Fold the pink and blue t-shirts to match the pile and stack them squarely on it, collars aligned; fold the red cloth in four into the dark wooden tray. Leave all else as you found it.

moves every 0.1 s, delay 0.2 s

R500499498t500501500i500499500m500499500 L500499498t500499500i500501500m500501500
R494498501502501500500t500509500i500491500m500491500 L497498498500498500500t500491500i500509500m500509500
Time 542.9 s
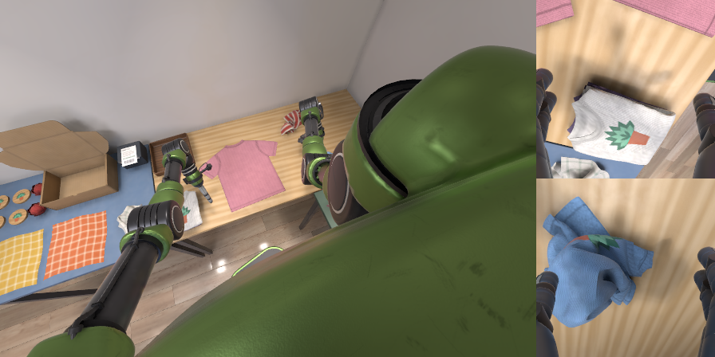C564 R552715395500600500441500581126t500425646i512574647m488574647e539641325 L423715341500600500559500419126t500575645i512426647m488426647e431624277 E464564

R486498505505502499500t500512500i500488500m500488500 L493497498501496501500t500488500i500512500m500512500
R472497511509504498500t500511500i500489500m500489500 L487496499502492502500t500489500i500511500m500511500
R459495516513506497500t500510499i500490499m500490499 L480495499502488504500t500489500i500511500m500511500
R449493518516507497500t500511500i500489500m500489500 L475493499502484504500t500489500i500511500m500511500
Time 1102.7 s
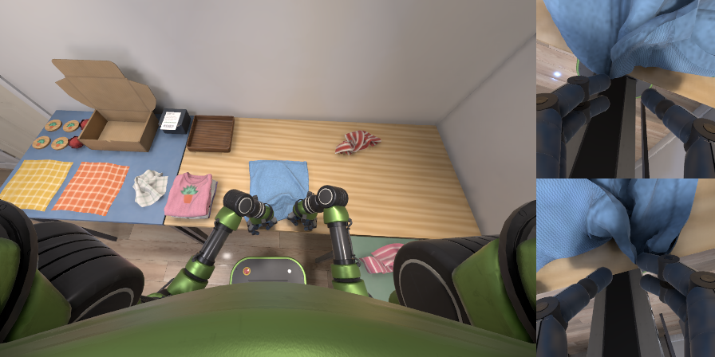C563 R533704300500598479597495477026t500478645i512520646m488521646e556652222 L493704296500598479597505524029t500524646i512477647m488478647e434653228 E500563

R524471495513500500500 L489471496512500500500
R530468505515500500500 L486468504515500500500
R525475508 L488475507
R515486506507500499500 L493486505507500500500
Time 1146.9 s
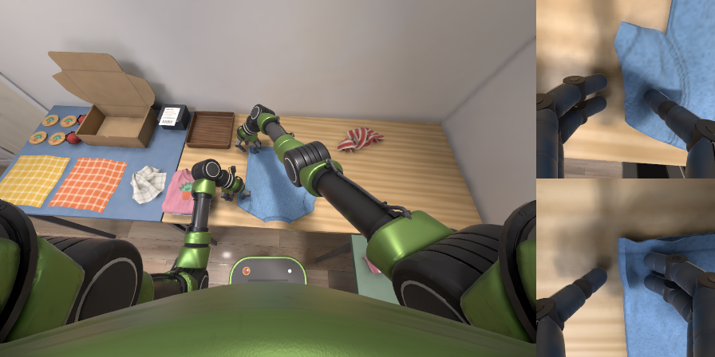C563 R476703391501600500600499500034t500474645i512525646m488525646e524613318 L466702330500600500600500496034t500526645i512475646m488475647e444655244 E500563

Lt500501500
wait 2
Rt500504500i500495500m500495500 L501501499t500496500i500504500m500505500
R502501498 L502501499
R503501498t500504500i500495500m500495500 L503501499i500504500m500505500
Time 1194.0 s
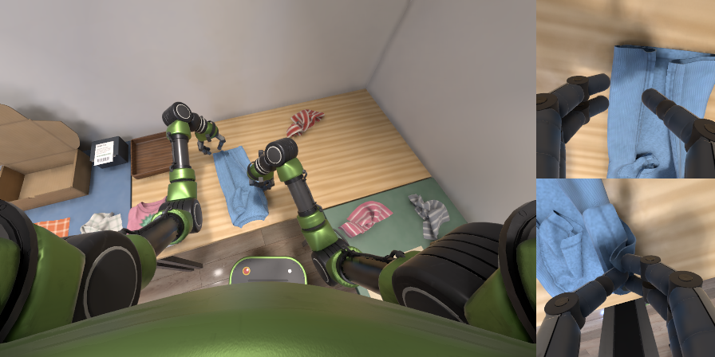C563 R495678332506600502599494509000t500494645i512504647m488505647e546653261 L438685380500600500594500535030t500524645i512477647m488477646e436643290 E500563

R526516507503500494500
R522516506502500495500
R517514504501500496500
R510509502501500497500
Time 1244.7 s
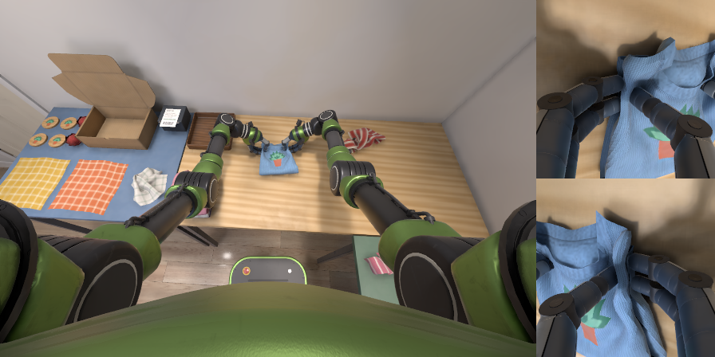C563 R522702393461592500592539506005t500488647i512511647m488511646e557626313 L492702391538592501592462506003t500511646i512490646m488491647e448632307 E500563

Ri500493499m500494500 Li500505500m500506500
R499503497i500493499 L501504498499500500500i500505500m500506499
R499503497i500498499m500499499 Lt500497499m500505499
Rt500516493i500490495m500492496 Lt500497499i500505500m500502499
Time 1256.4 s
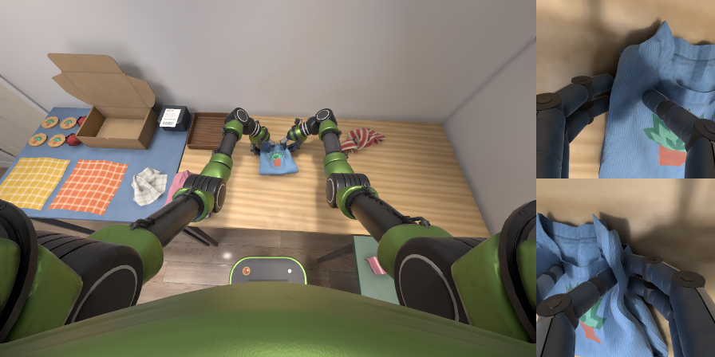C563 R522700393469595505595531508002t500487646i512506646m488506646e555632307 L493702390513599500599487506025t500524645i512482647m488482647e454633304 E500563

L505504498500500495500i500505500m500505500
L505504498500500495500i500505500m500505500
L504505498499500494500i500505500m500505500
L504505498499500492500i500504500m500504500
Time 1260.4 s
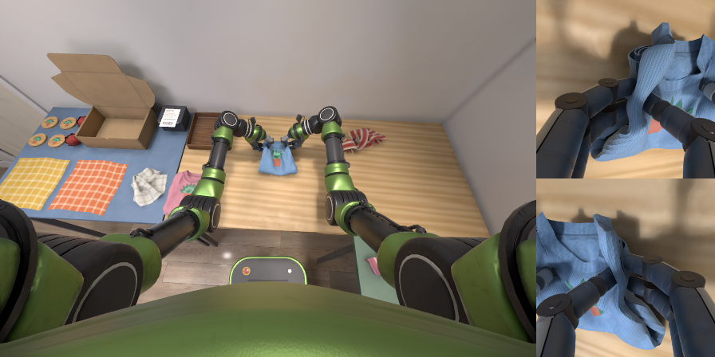C563 R522689388470594515595529510002t500487646i512506646m488506646e555641294 L494689385529594515595470501000t500518643i512503644m488504644e450643290 E500563

R497470476507501499500 L497468478508501501500
R496470476506501500500 L497469477507501501500
R496470475506501500500 L496470477506501501500
R495470474505501501500 L496470475506501501500
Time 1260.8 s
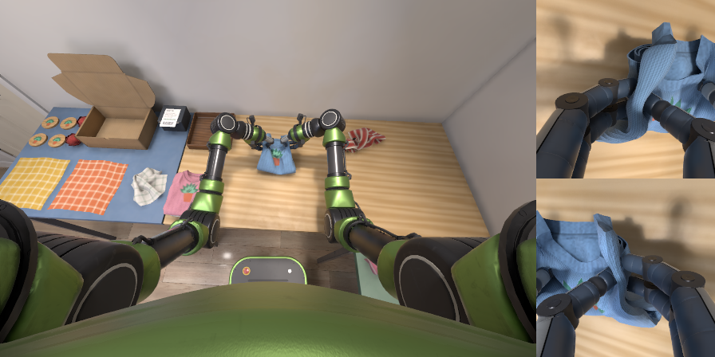C563 R521679381472593525596526512002t500487646i512506646m488506646e554647284 L493679380528593525596472497000t500518643i512503644m488504644e449647281 E500563

R496471473505501501500 L496470475506501500500
R495471473505501501500 L495471474506501500500
R495471473505501500500 L495472474505501500500
R495472473505501500500 L495472474505501500500
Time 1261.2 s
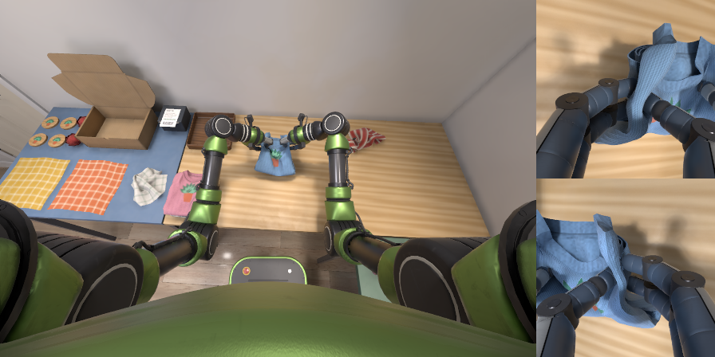C563 R520669374472591532596525512001t500487646i512506646m488506646e554650276 L492669372527591532596474494000t500518643i512503644m488504644e448650274 E500563

R495473472504501501500 L495473473505501500500
R494473472504501501500 L494474473505501500500
R494474471504501501500 L494474473504502501500
R494474471504501501500 L494474472504502501500
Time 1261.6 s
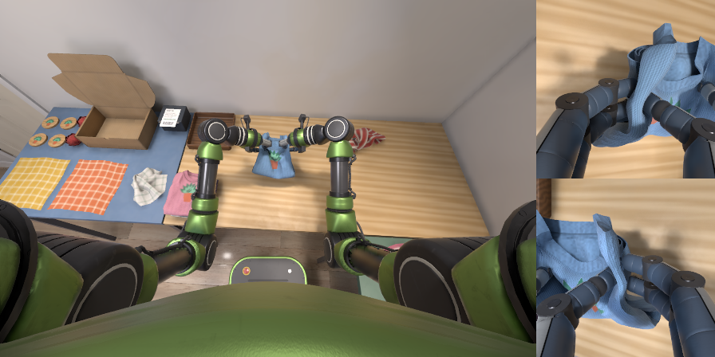C563 R518660365472589537596525512001t500487646i512506646m488506646e554652269 L490660364527589537596474491000t500518643i512503644m488504644e447652268 E500563

R494475470503501501500 L494474472504502501500
R494475470503501501500 L493475471504501501500
R493476470503501500500 L493476472505501500500
R494480473503501500500 L494480475504501500500
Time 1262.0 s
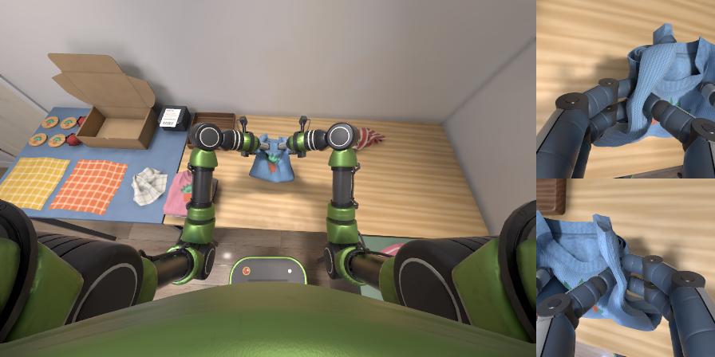C563 R517652357472587541596525512001t500487646i512506646m488506646e553653262 L489652356527587541596475489000t500518643i512503644m488504644e446653262 E500563

R495484479503500500500 L495484480503501500500
R497490486502500501500 L497490487
hold
hold
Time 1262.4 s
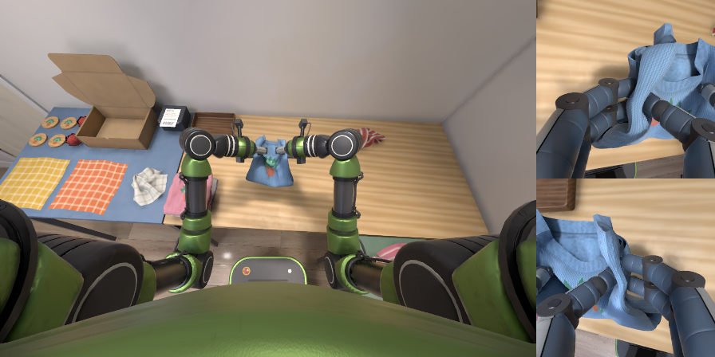C563 R515645348472585544596525512001t500487646i512506646m488506646e553654257 L487645348527585545596476486000t500518643i512503644m488504644e446654257 E500563

hold
hold
hold
hold
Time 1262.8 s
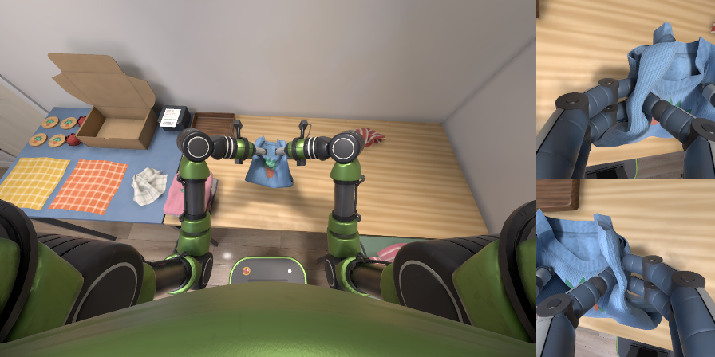C563 R514644347472585545596526512001t500487646i512506646m488506646e553654256 L486644347527585545596476486000t500518643i512503644m488504644e445654257 E500563

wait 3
B499502500
B497508500
B494518500
B490529500
B486539500
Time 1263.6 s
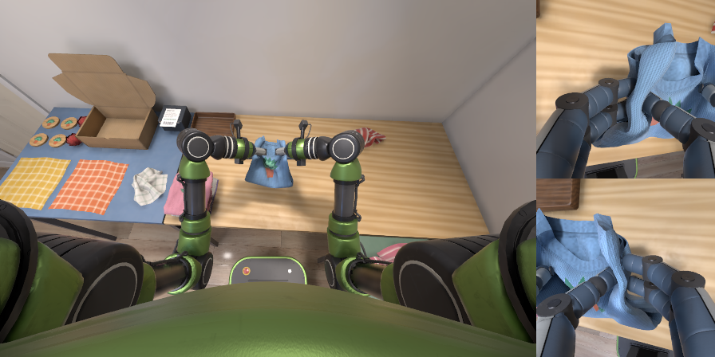C563 R514644347471585545596526512001t500487646i512506646m488506646e552654255 L486644347527585545596477486000t500518643i512503644m488504644e444654256 E500563

B483548499
B481555499
B479560499
B477564500
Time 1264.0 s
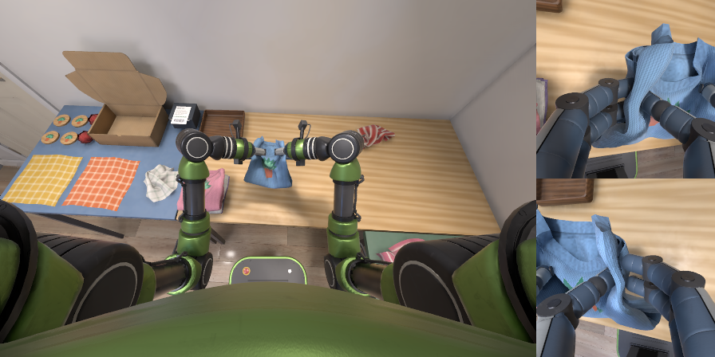C563 R513644346471585545596526512001t500487646i512506646m488506646e552654255 L485644346527585545596477486000t500518643i512503644m488504644e444654256 E500563

B476567500
B477567499
B477565499
B478562500
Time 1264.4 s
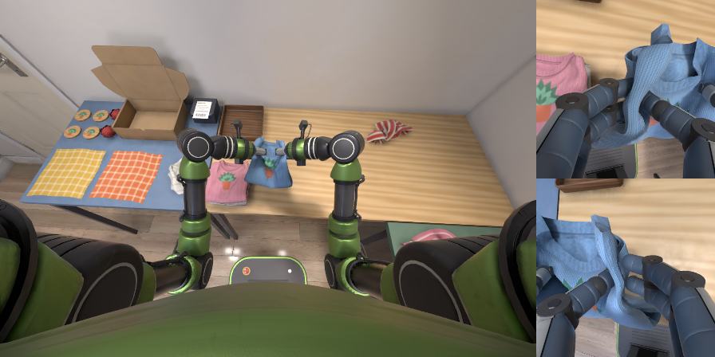C563 R514644347472585545596526512001t500487646i512506646m488506646e553654255 L486644347527585545596477486000t500518643i512503644m488504644e445654257 E500563

B479558500
B482552499
B485544499
B488534500
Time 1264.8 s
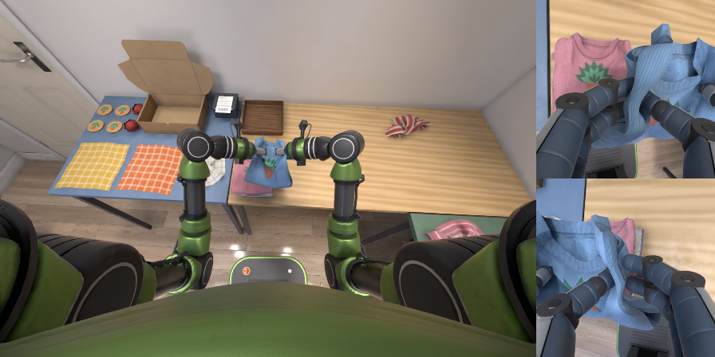C563 R515644347472585545596525512001t500487646i512506646m488506646e554654256 L486644347528585545596476486000t500518643i512503644m488504644e446654257 E500563

B491524500
B495514500
hold
hold
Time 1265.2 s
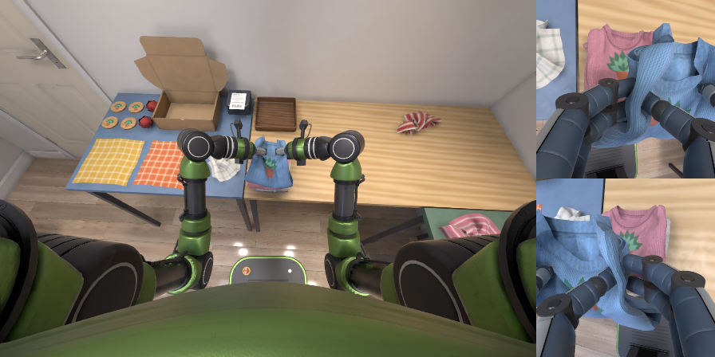C563 R515644347472585545596525512001t500487646i512506646m488506646e555654256 L487644347528585545596476486000t500518643i512503644m488504644e447654257 E500563

hold
hold
hold
hold
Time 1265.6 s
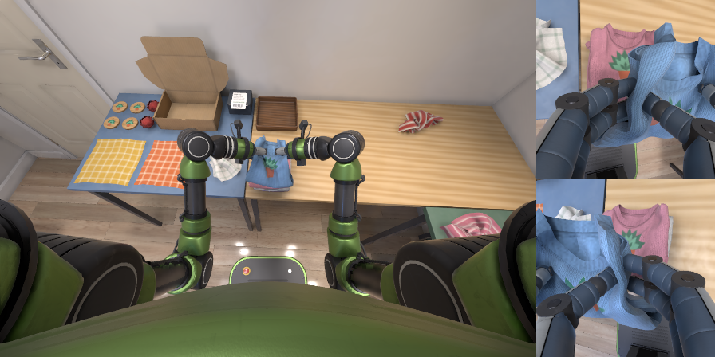C563 R514644347472585545596526512001t500487646i512506646m488506646e553654256 L486644347527585545596476486000t500518643i512503644m488504644e445654257 E500563

hold
hold
Lt500476489
hold
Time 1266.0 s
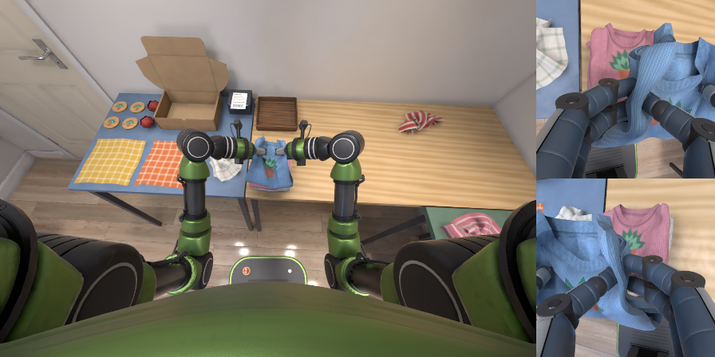C563 R514644347472585545596526512001t500487646i512506646m488506646e554654256 L486644347527585545596476486000t500518643i512503644m488504644e446654257 E500563

hold
hold
Lm500518489
hold
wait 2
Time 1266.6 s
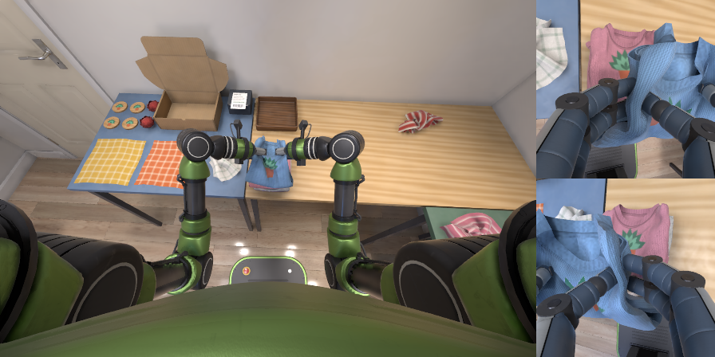C563 R514644347472585545596526512001t500487646i512506646m488506646e553654256 L486644347527585545596476486000t500517643i512503644m488504644e445654257 E500563

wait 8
R500503500 L500503500
R501506502 L501507502
R502512504 L502512504
R503515506 L503516506
R503518508 L503519507
R502519509 L502519507
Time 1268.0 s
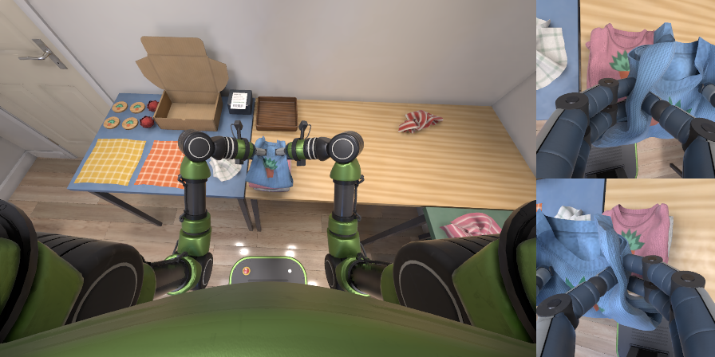C563 R515646347472585545596526512001t500487646i512506646m488506646e554654255 L486646348527585545596476486000t500517643i512503644m488504644e445654256 E500563

R502519509500500499500 L502520507500499500500
R502519509 L502520508
R502519509499500499500 L502520508499499500500
R502519509498500500500 L501519509
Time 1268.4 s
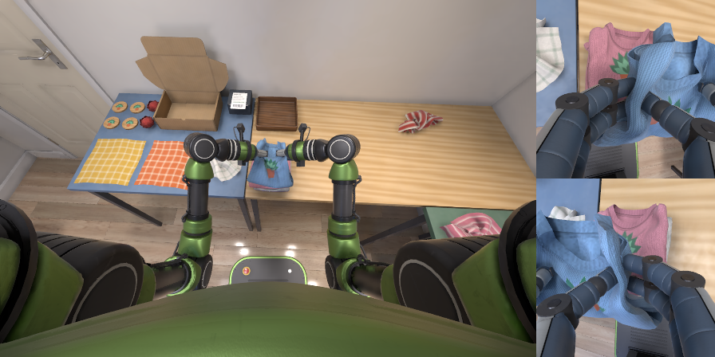C563 R515652350472585545596526512001t500487646i512506646m488506646e554654254 L487652350527585545596476486000t500517643i512503644m488504644e445654255 E500563

R501519510 L501519509498500500500
R501519509498500500500 L500518510
R500516508 L500516508
R500512506499500500500 L500512506499500500500
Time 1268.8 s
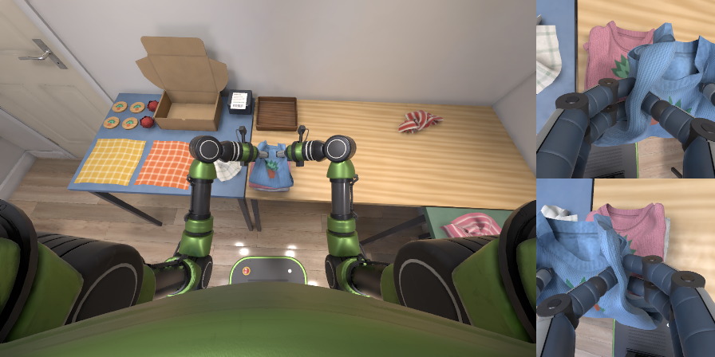C563 R516658354472586543596525512001t500487646i512506646m488506646e554654255 L488659353527586544596476487000t500517643i512503644m488504644e445654255 E500563

R500507503 L500507503
R500503501 L500503501
hold
hold
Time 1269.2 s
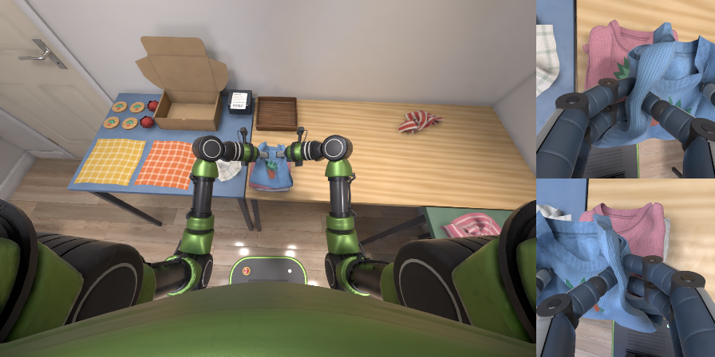C563 R516663356472586542596525511001t500487646i512506646m488506646e554654256 L488663356527586543596476487000t500517643i512503644m488504644e445654256 E500563

hold
R500502500499500500500 L500502501499500500500
R500505502497500500500 L500505502497500500500
R500510505495500500500 L500509505495500500500
R500513507494500500500 L500512507494500500500
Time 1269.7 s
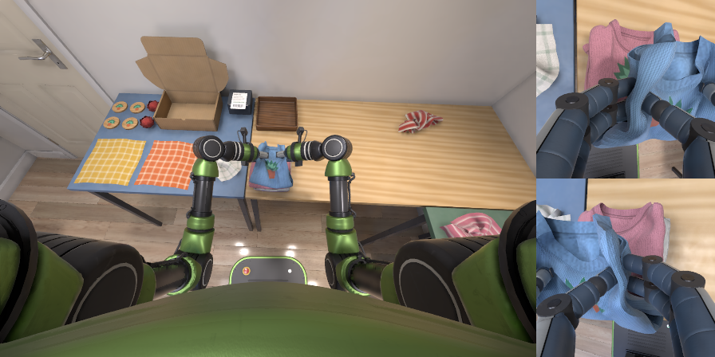C563 R516664357472587542596525511001t500487646i512506646m488506646e554654256 L488664356527587542596476488000t500517643i512503644m488504644e445654256 E500563

R500515508493500500500 L500515509493500500500
R500515509492500500500 L500516509493500499500
R500515509492500500500 L500515510492500499500
R500515510491500500500 L500515510491500500500
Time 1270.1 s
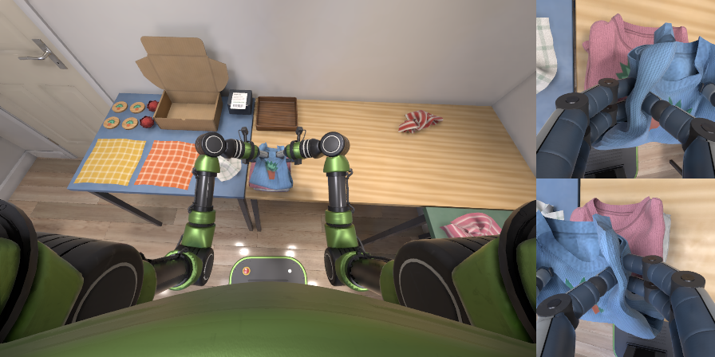C563 R516668359472589536596526510001t500487646i512506646m488506646e554654259 L488668358527589536596475489000t500517643i512503644m488504644e446654259 E500563

R500515511491500500500 L500514511491500500500
R500515512491500500500 L500514511491500500500
R500515512491500500500 L500514511491500500500
R500515511491500500500 L500515511491500500500
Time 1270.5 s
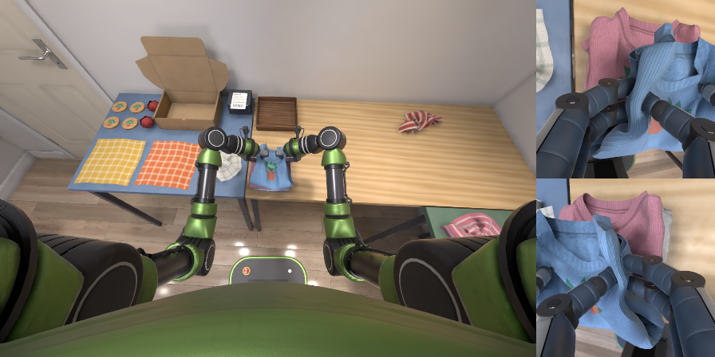C563 R516673362472592527596527507001t500487646i512506646m488506646e553653265 L488673362527592527596474492000t500517643i512503644m488504644e446653265 E500563

R500514511491500500500 L500515512491500500500
R500514511491500499500 L500515511490500501500
R500514511490500499500 L500515511490500501500
R500514511491500499500 L500514510491500501500
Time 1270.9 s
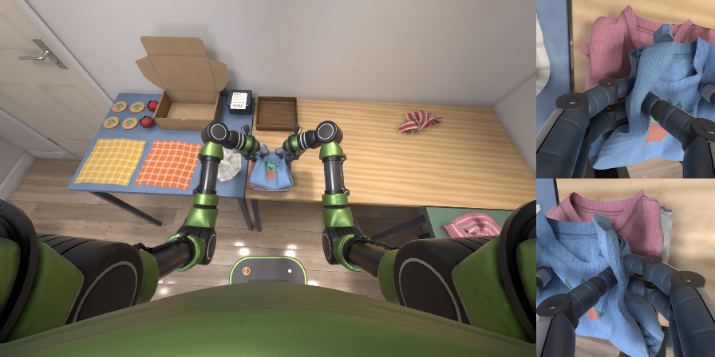C563 R516678366472595517596527504001t500487646i512506646m488506646e553651272 L488678366528595517596473495000t500517643i512503644m488504644e447651272 E500563

R500513509492500499500 L500512509492500501500
R500510507494500499500 L500509507494500501500
hold
L500503501
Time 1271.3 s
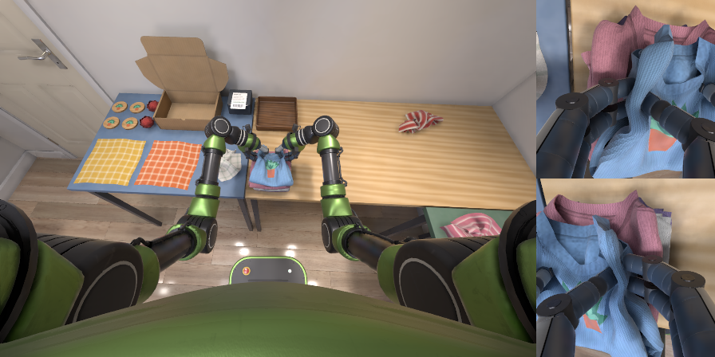C563 R516683369474596507596526502001t500487646i512506646m488506646e553648279 L488683369527596507596474497000t500517643i512503644m488504644e447648279 E500563

hold
hold
L500499499
hold
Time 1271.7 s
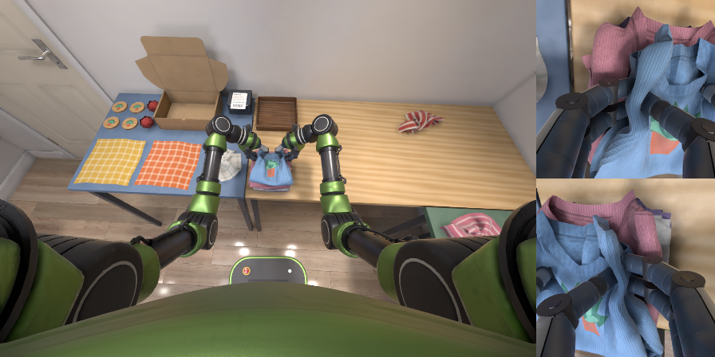C563 R516684370474596505597526501001t500487646i512506646m488506646e552648282 L488684369526596505597474498000t500517643i512503644m488504644e448647281 E500563

Rt500532481i500477487m500478488
R501501499t500523487i500487492m500487493 L498500499t500484493i500507495m500507495
R502502499499501499500t500500497i500508499m500508499 L497501499500500501500t500501500i500484502m500484502
R504502499t500482499i500523500m500524500 L495502499t500515502i500471502m500467502
R505501500500501498500t500477501i500526501m500526501 L495501499500499502500t500519503i500472502m500469502
R505500500t500477501i500524501m500523501 L495500499500499502500i500473501m500474501
